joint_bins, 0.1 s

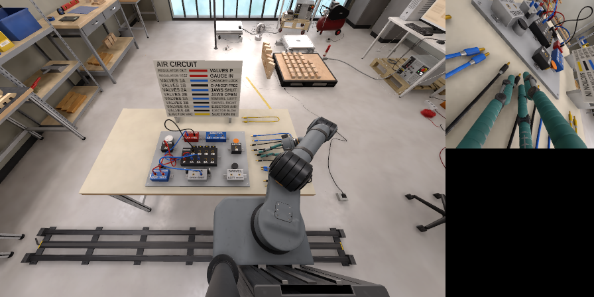R joints 18 27 92 62 -113 -96 137, 506 -85 15, -1 87 -50, -1 50 87, 24. Torso joints 853. Base. Head 0 57. Camera 10 169 841, 54 0 -84, 0 -100 0

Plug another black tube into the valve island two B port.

128 127 129 127 128 128 128 49 128 128 128 128 128 128
